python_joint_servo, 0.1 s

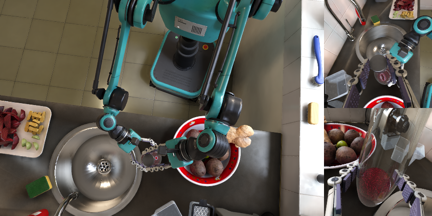R joints -2 71 119 60 71 -80, 829 64 120, 29 83 -47, 94 -33 0, 85. L joints 3 47 97 40 67 -66, 823 62 308, 42 -58 -70, -81 -58 0, 41. Torso joints 245. Camera 784 91 1073, -19 -7 -98, -35 94 0
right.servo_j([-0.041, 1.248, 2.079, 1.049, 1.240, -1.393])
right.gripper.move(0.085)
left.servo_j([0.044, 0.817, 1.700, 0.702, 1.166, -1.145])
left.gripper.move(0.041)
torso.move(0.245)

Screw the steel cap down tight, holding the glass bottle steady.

right.servo_j([-0.039, 1.252, 2.075, 1.054, 1.246, -1.401])
right.gripper.move(0.076)
left.servo_j([0.064, 0.925, 1.610, 0.751, 1.290, -1.292])
left.gripper.move(0.001)
